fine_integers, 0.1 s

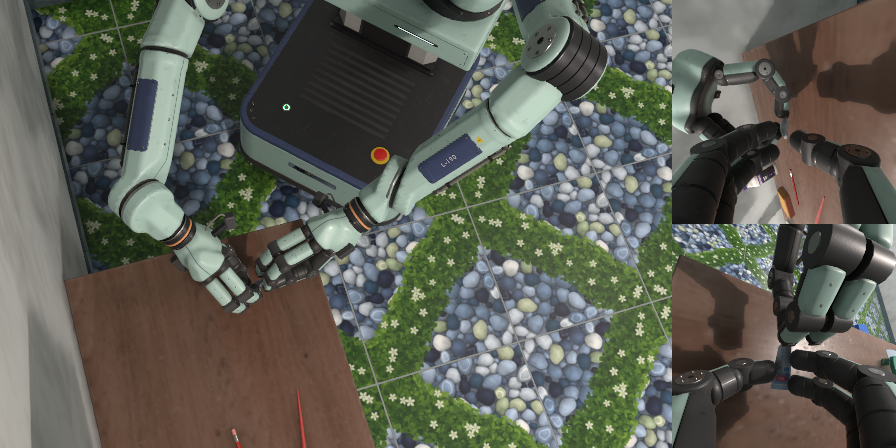R 787 98 50, -2 71 -71, 63 56 54, 11, tips 0 -19 159, 15 15 160, -15 15 160. L 750 128 77, 74 -45 -50, -32 43 -84, 12, tips 0 18 177, 15 -17 178, -15 -17 178. Camera 1221 328 1697, -35 -9 -93, -46 88 9
78677,9816,4991,-8876,-25253,-10375,1114,0,-1884,15912,1517,1454,16000,-1517,1506,16035,75049,12831,7741,-9217,21259,-10849,1240,0,1793,17657,1517,-1741,17795,-1517,-1654,17792

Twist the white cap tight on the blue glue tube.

78658,9812,5006,-8874,-25249,-10370,0,0,-979,15401,1517,679,15598,-1517,761,15630,74892,12965,7286,-14836,19451,-13407,1265,0,1821,17668,1517,-1796,17777,-1517,-1634,17794
